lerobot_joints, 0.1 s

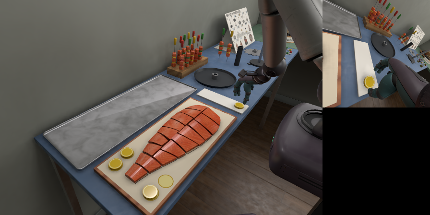R joints 11 47 -39 129 -38 -36 50, 360 -276 63, 1 0 -100, 76 -65 1, 55, tips 15 12 125, 24 82 126, 6 81 125, -10 40 66, -21 39 59. Torso joints 780. Base. Camera 139 600 571, 51 -64 -57, -77 -63 2
{"j1.pos": 11.1, "j2.pos": 46.9, "j3.pos": -39.0, "j4.pos": 129.3, "j5.pos": -37.9, "j6.pos": -36.3, "j7.pos": 50.3, "grip.pos": 57, "thumb_x.pos": 14.9, "thumb_y.pos": 11.7, "thumb_z.pos": 124.8, "index_x.pos": 23.9, "index_y.pos": 81.7, "index_z.pos": 125.6, "middle_x.pos": 6.3, "middle_y.pos": 81.2, "middle_z.pos": 125.3, "ring_x.pos": -9.7, "ring_y.pos": 40.4, "ring_z.pos": 65.7, "little_x.pos": -21.4, "little_y.pos": 39.0, "little_z.pos": 59.4, "t1.pos": 779.8, "forward.pos": 0.0, "left.pos": 0.0, "turn_left.pos": 0.0}

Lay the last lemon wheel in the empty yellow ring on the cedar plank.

{"j1.pos": 11.1, "j2.pos": 48.7, "j3.pos": -39.0, "j4.pos": 129.1, "j5.pos": -36.1, "j6.pos": -37.4, "j7.pos": 49.8, "grip.pos": 57, "thumb_x.pos": 15.0, "thumb_y.pos": 11.8, "thumb_z.pos": 124.8, "index_x.pos": 23.9, "index_y.pos": 81.9, "index_z.pos": 125.6, "middle_x.pos": 6.3, "middle_y.pos": 81.2, "middle_z.pos": 125.3, "ring_x.pos": -9.7, "ring_y.pos": 40.4, "ring_z.pos": 65.2, "little_x.pos": -21.6, "little_y.pos": 39.0, "little_z.pos": 58.8, "t1.pos": 779.9, "forward.pos": 0.1, "left.pos": 0.0, "turn_left.pos": 0.0}
